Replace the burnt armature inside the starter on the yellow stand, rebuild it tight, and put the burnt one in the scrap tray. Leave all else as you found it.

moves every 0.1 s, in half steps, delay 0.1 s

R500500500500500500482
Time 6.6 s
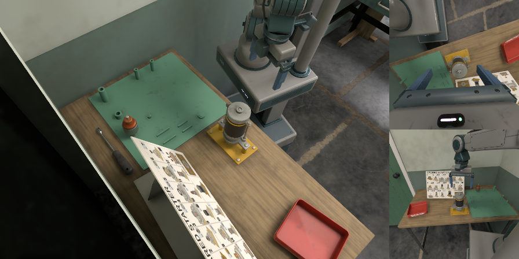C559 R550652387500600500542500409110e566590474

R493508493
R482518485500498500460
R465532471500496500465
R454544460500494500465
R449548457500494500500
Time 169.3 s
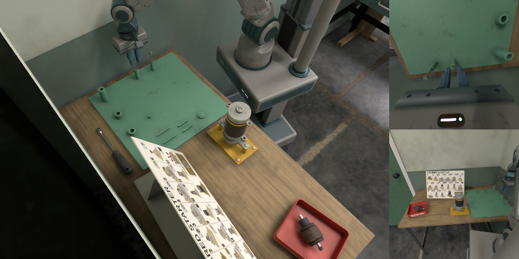C559 R446702446500600500418500442016e525604453

R500500500
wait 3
R498484502
R497466505
R498446502
R500434502
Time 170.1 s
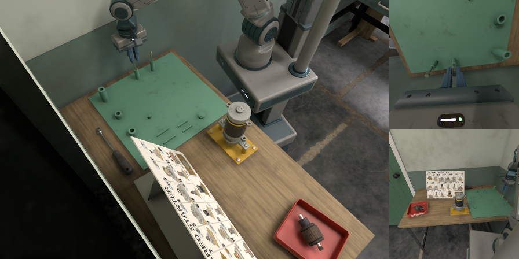C559 R446699446500600500418500442009e526603454

R500422500
R504420497
R516432487
R534446473
R554456454
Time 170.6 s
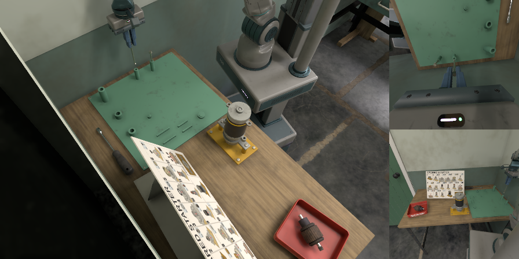C559 R447679446500600500418500442009e532599457

R569462443
R576462438500498500500
R576462436
R576464436
R576464438500498498500
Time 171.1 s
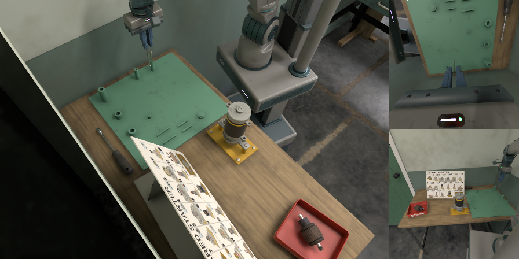C559 R465668430499600500419499442009e546594462

R576462438
R576462436
R576464436
R578466436500498500500
R578468436
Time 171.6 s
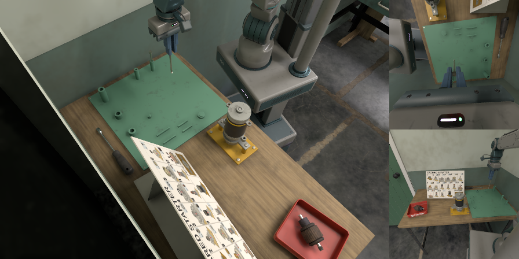C559 R486658413500600500419500441009e556591467

R578470436
R577476434500498498500
R579480434
R579484434
R579488434
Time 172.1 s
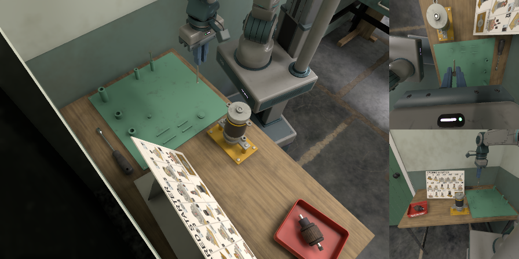C559 R507650395500600500420500440009e559591467

R581494434500498500500
R581498434
R581498434
R579500434
R572502439
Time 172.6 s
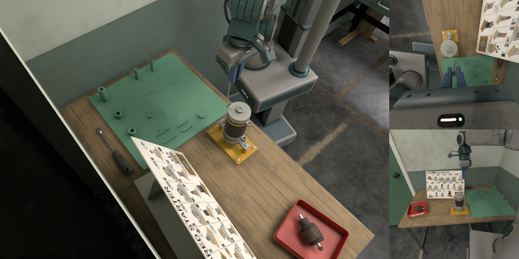C559 R530649377500600500421500439009e560592460

R561506449498498498500
R541520466
R524530482
R509530493500500500500
R502524500
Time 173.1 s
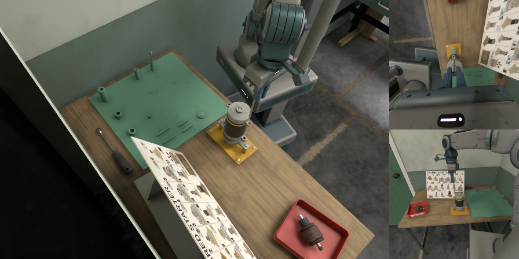C559 R544653365500600500421500438009e561594452

R500518500
R498512500
R498508500
R500504500
hold
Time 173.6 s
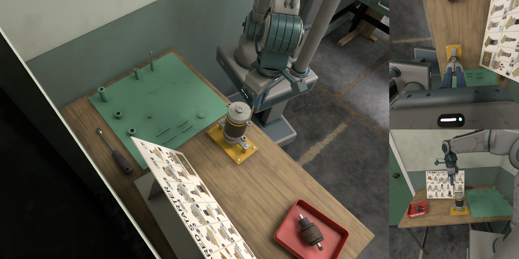C559 R544657365500600500421500438009e561594451

hold
hold
R500508502
R502516502
R502518502
R502520500498500498500
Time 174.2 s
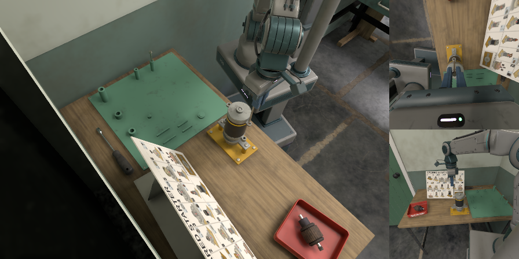C559 R544659365500600500421500438009e561594451

R500528500
R498536500500500500500
R498548500
R500556500
R498558500
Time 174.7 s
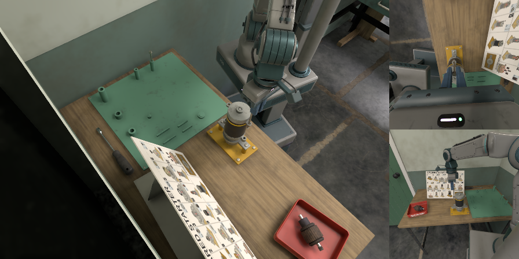C559 R544668365501600499421500438009e561594451

R498552500
R498544500
R498534500e506504489
R498526502
R498518502
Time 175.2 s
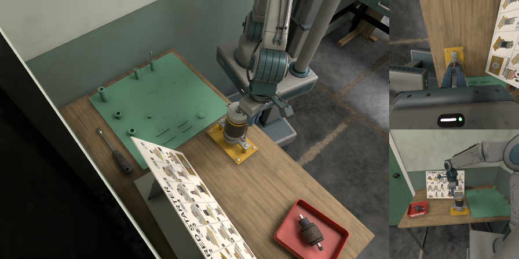C559 R544682365501600499421500438009e561596447

R498512502
hold
hold
R498504500
R500498500
R500496500503500504500
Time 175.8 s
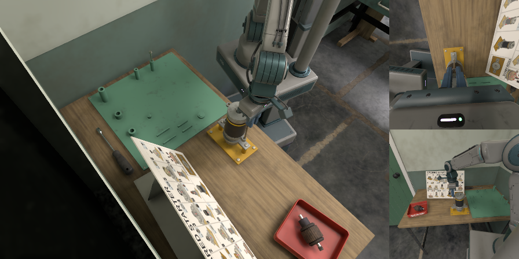C559 R544683365500600499421500438009e561596447

R502496500505500505500
R502496498505500505500
R502498498505500503500
R502498500
hold
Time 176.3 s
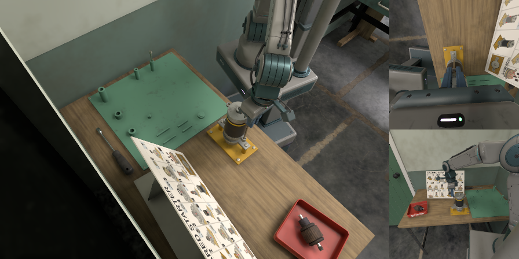C559 R544682364497600503421499438009e562596445

hold
R500504500
R500508502
R500510502
R500510500
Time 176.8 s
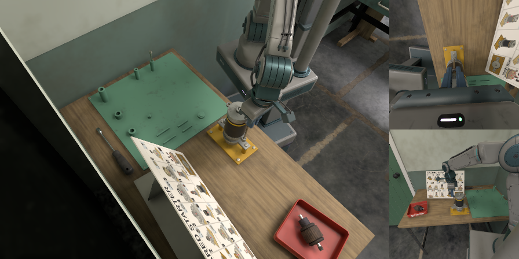C559 R545683364497600503421499438009e562596445

hold
hold
R500502500500500500510
R500502500500500500506
hold
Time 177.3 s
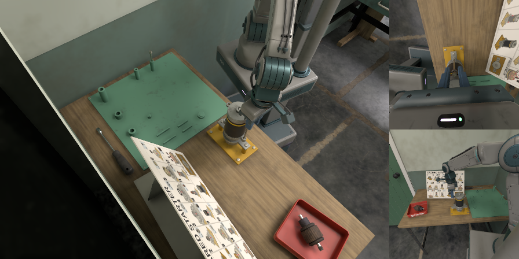C559 R544684364497600503421499438019e562597445

R500500502
hold
R498498502495500497500
R496496503493500493500
R496496503
R498498500498500498485
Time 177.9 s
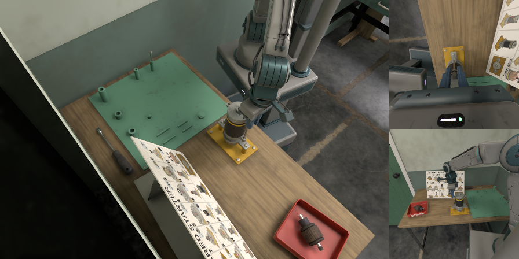C559 R544684365499600500421500438015e561596446

hold
hold
hold
R498500500500506500500
R496500501500534500500
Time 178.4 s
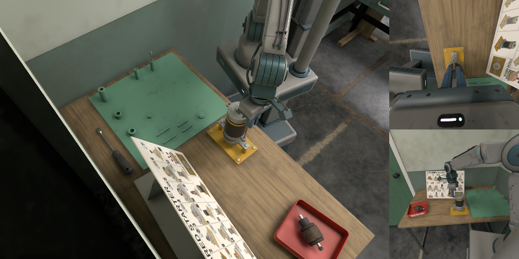C559 R544684365500600499421500438009e561596447

R496500499502566500500
R494500499502580500500
R494500501500576500500
R496500501500548500500
hold
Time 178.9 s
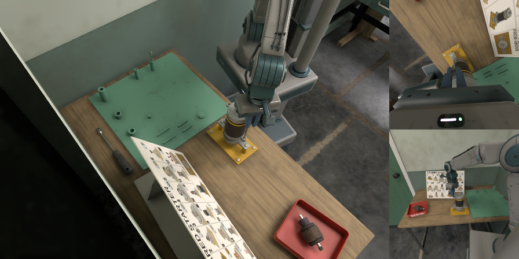C559 R543684364500600500401500488009e562596446

R500500502
hold
R500500502500500500510
R500500502500500500507
R500496500
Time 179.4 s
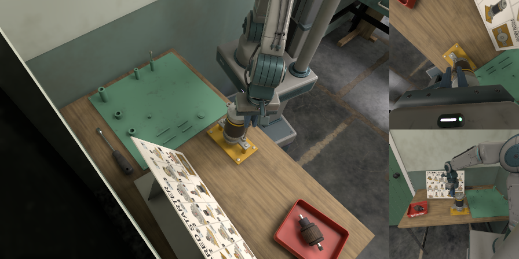C559 R543684364500600500400500496019e562596446

R500476500500498500500
R498458502500496500500
R486460514500494500500
R474474530500494500500
R457486549500492500500
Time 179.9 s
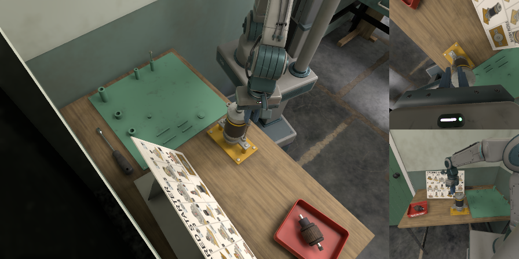C559 R542677366500600500400500493016e562595448

R441494565500490500500
R432500575500488500500
R430502577500488500500
R431502579500486502500
R431506579500486502500
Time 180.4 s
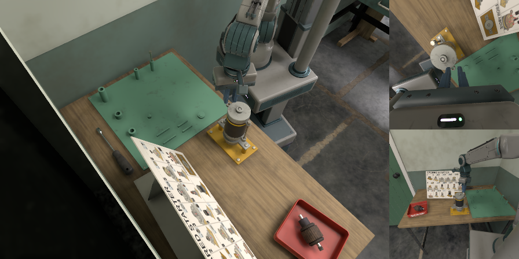C559 R526676383500600499401500483016e561592461

R431508579502484500500
R431510579502484500500
R430510577500484500500
R433510579500484500500
R433512579502484502500
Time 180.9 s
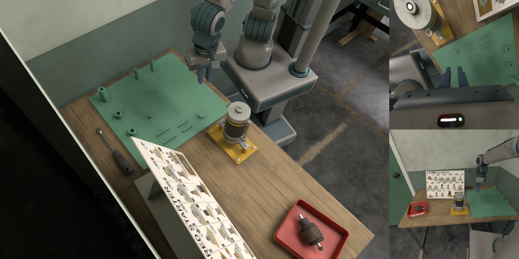C559 R507678404500600499405500469016e560591470

R433512579502482502500
R433512579500482500500
R431512579500484500503
R430512577500486500500
R432510577500486500500
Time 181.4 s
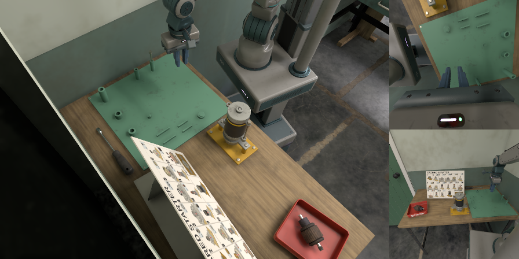C559 R489681426500600499411500454019e557591472

R433510579500486502500
R433512579502486502500
R431512579502488500500
R432514577500488500500
R441518569500490502500
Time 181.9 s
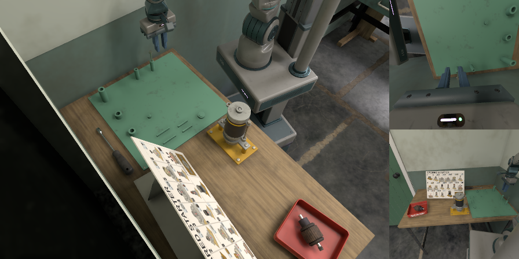C559 R470684448501600500418500443019e549592467

R452524556500492502500e460514478
R467534537e464514477
R481542521
R492536511
R498526502
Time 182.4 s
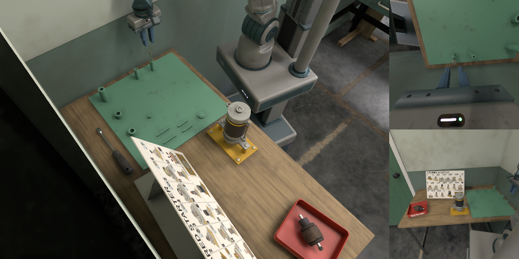C559 R459692461500600500421500438019e538596462

R500518500
R500514500
R500508500
R500504500
R500502500
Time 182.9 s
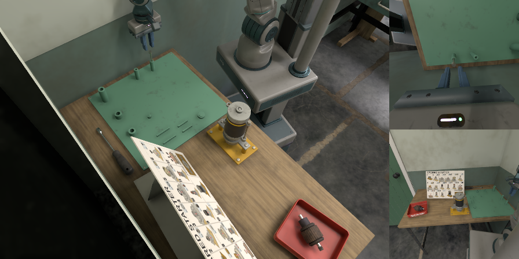C559 R458697461500600500421500438019e536597461

hold
hold
hold
R500510500500502500497
R500520500500506500500
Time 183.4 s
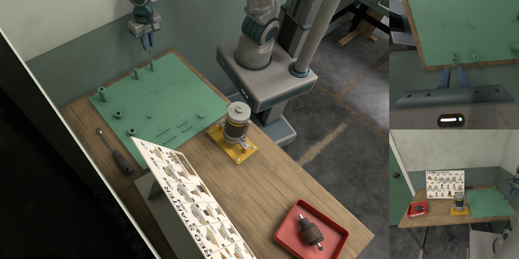C559 R458698461500600500421500439019e536597460

R500522500
R500518500
R502510500
R500504500
hold
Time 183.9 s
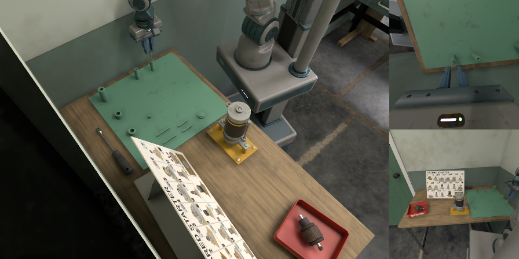C559 R458702461500600500420500441016e534598459

hold
R500500500500500500484
hold
hold
R500500500
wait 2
R500484500
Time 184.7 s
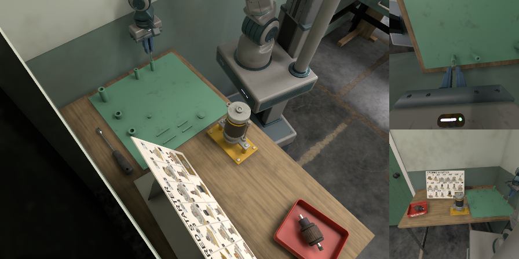C559 R458702461500600500420500441009e534598459

R500466500
R502446502
R500432502
R500420500
R503420495
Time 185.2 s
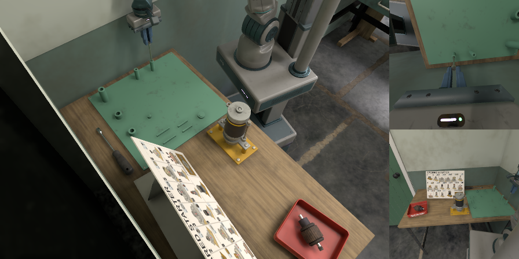C559 R458689461500600500420500441009e539596462

R516432484
R531446465
R549456446
R561462434
R567462430
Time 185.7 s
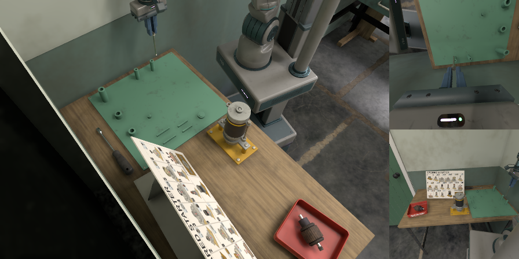C559 R466673452500600500420500441009e549592468

R568462427500498498500
R568462425
R566462428
R566464428
R566466428500498500500
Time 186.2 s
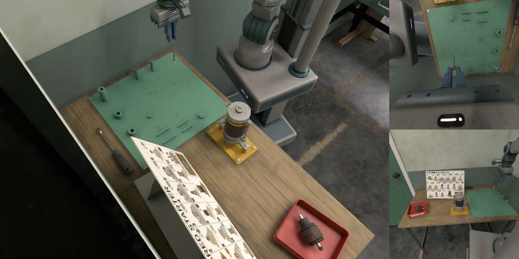C559 R485663432500600500420500440009e560591476

R568468425
R570472423
R570478423
R572484423
R572490423
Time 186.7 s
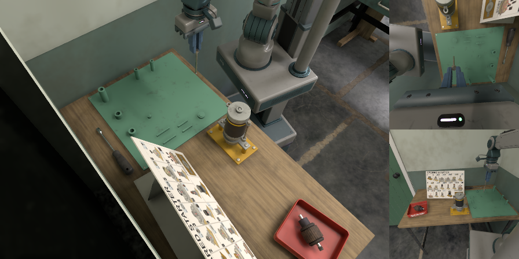C559 R504655412500600500421500439009e563590477

R572496423
R570498423498498500500
R566500426
R556502439
R542506455500500498500
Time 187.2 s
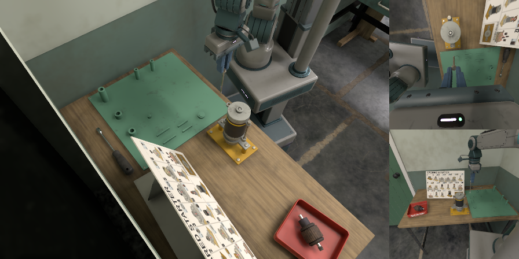C559 R523654391499600500421499438009e562591471

R523510476
R509512491
R504512497
R502508498
R500506498
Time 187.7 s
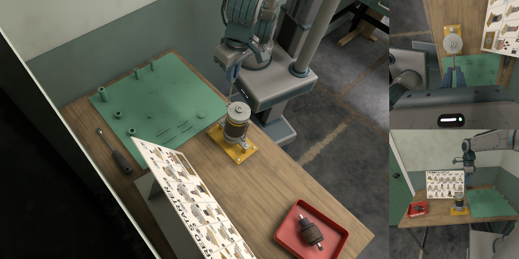C559 R527657386500600500421500439009e562591467

hold
hold
hold
R502508500
R502516500500500502500
R502518500
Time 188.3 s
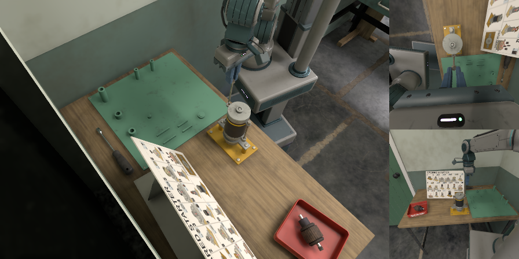C559 R528658386500600500421500439009e562591467

R500520500
R500528500
R500536500
R500548500
R500556500
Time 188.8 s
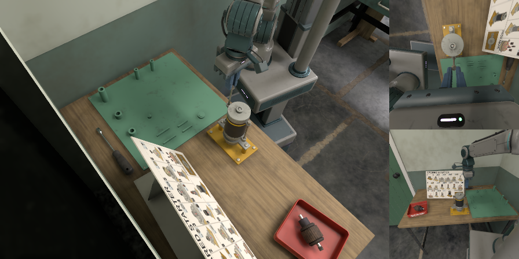C559 R528665386499600500421500439009e561591466

R500558500
R498552502
R498542502
R500534500
R500526500
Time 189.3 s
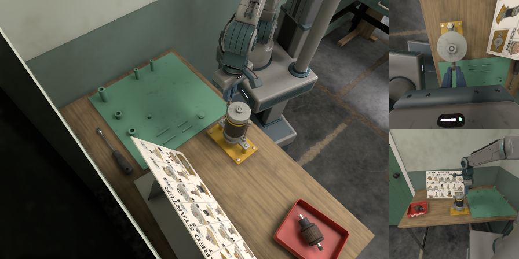C559 R527680386499600500421499439009e560592463

R500520500
hold
hold
R502500502500534500500
R505500503500568498500
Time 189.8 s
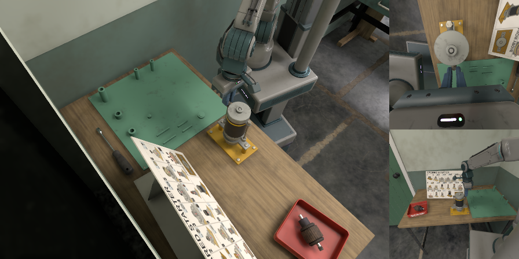C559 R527684386499600500421499439009e560592461

R505500503500576498500
R504498501500570500500
R502498502500546500500
R500498502500512500510
R498498500500458500506
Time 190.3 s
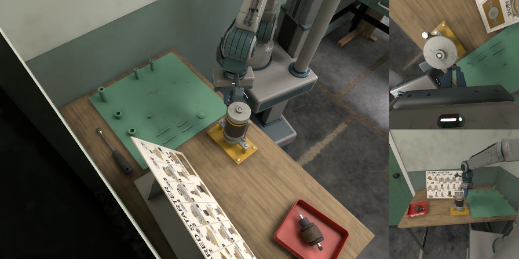C559 R528684386500600500400500493009e560592462

R496500499500410500500
R493500497500390500500
R493500495500386500500
R495500495500386500500
R497500496500402500485
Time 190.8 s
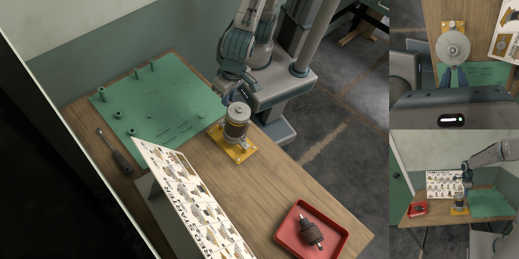C559 R527684386500600500433500426015e559592461

R500500500500480500500
R503500504500568500500
R505500505500608500500
R505500505500614500500
R507500503500612500500
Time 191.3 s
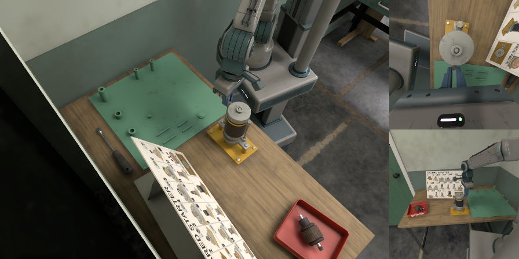C559 R527684386500600500428500430009e559592461

R507500503500602498500
R504500501500564498500
R502500500500518500510
R498500500500460500506
R496500499500410500500
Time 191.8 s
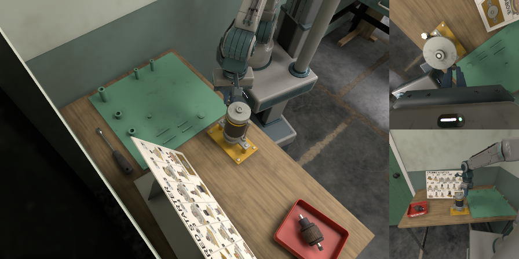C559 R528684386500600500400500492016e560592462

R493500497500388500500e503500492
R493500497500386500500
R497498494500386500500
R495498497500402500485
R498500500500482500500
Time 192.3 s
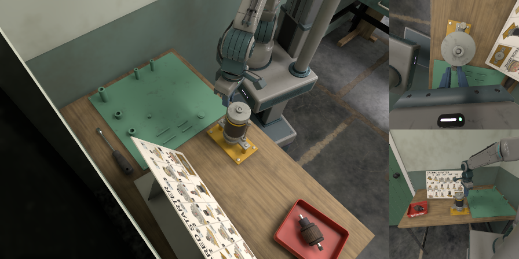C559 R527684385500600500450500413015e560592460

R501500504500568500500
R503500506500608500500
R505500505500614500500
R505500505500612500500
R507500503500602500500
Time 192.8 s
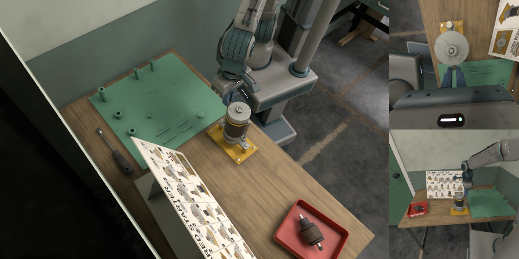C559 R528684386500600500415500447009e560592461

R505500503500564500500
R502500502500518500510
R498500500502458500505
R496500501502410500500
R493500497500390500500
